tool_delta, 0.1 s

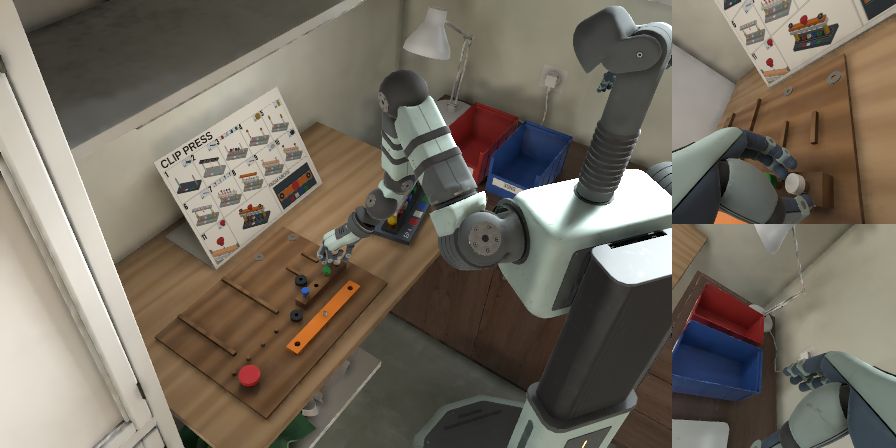R 672 774 1260, 0 100 0, -30 0 95, 81, tips 13 -10 103, 18 89 104, 3 90 105, -11 90 102. L -3 1038 979, 0 100 0, 99 0 11, 27, tips 13 -19 104, 20 -59 106, 5 -60 105, -9 -33 55. Base. Camera 1091, 0 69 73, 100 0 0

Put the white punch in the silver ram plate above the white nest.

R500500500 L500500501500500500497t500498500i500504500m500502500r500500500 B500500500
